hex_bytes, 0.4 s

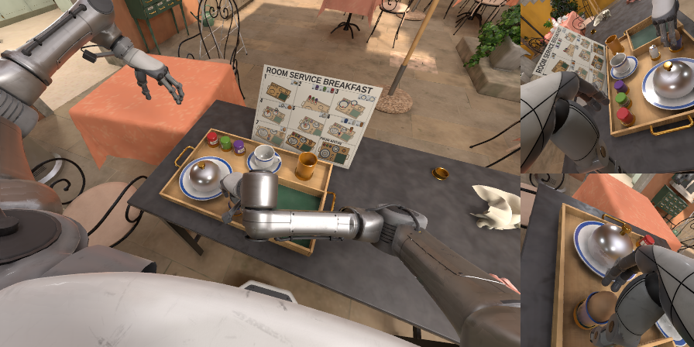R -79 567 295, 0 100 0, -60 0 80, 62, tips 12 11 134, 26 89 136, 6 90 135, -11 44 70. L -331 406 604, 0 100 0, -100 0 9, 95, tips 10 5 134, 26 -106 136, 6 -107 135, -11 -44 71. Base. Head 14 54. Camera 1458, 0 82 58, 100 0 0

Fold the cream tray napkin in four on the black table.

80580878B80080080067C8008008008008008008008008008007FA80C800800800800800800155800800800800800800800800800800800800800800800800800
